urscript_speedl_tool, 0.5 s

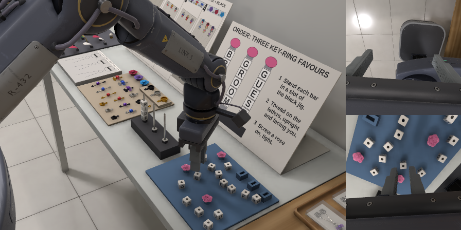R 56 559 648, 0 100 0, -42 0 -91, 20. L -340 385 802, 0 100 0, 42 0 -91, 110. Base. Camera 615, 0 56 83, 100 0 0

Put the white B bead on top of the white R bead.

speedl(in_tool([0.000, 0.000, 0.015, 0.00, -0.01, 0.01]), a=5) # right
rq_move(208) # right
speedl(in_tool([0.000, 0.000, 0.000, 0.00, 0.00, 0.00]), a=5) # left
rq_move(0) # left
set_base([0.000, 0.000, 0.000])
